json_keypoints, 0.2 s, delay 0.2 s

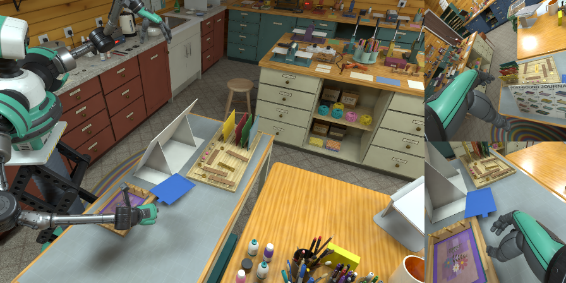R 435 -302 83, -37 55 -75, 92 32 -23, 32, tips 15 23 125, 24 71 126, 6 70 125, -10 40 66, -22 39 60. L 506 224 585, 0 0 -100, -100 0 0, 96, tips 15 12 123, 21 -106 124, 4 -106 125, -13 -107 122, -28 -104 102. Base. Camera 642 -1019 977, 8 79 -61, 100 -9 1
{"right": {"points": [480.0, -368.2, 172.3, 411.0, -310.8, 88.4, 459.3, -294.0, 76.6], "thumb": [14.8, 23.0, 124.6], "index": [23.7, 70.7, 125.7], "middle": [6.0, 70.2, 125.0], "ring": [-9.6, 40.2, 66.1], "little": [-21.6, 39.2, 59.8]}, "left": {"points": [506.1, 223.8, 704.8, 447.9, 224.1, 584.8, 563.9, 224.3, 584.7], "thumb": [15.0, 12.0, 123.1], "index": [21.1, -105.7, 124.2], "middle": [4.0, -106.2, 125.3], "ring": [-12.5, -106.9, 121.5], "little": [-28.1, -104.4, 102.2]}, "base": [0.0, 0.0, 0.000]}

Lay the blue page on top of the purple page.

{"right": {"points": [476.1, -356.6, 174.6, 430.9, -302.3, 74.2, 478.8, -281.1, 77.8], "thumb": [14.7, 23.1, 124.6], "index": [23.6, 70.6, 125.7], "ring": [-9.6, 40.2, 65.4], "little": [-21.5, 39.2, 59.9]}, "left": {"points": [505.9, 223.7, 704.8, 448.0, 224.1, 584.7, 564.0, 224.3, 584.8]}}
